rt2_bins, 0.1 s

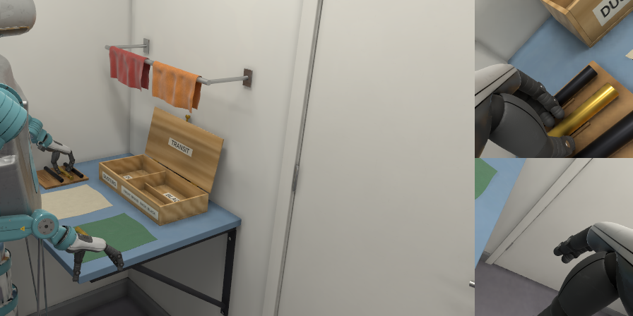R 260 -194 852, 17 -2 -99, 98 -10 17, 96, tips 15 -12 123, 21 106 124, 4 106 125. L 333 589 828, 5 2 -100, -97 -23 -5, 24, tips 15 -27 124, 21 -66 125, 4 -66 125. Base. Camera -52 -1382 1675, 49 80 -36, 87 -49 9

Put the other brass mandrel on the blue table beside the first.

0 128 128 128 128 128 128 0 128 128 128 128 128 128 128 128 128 128 128 128 128 128 128 190 128 127 128 128 129 128 128 129 128 128 128 128
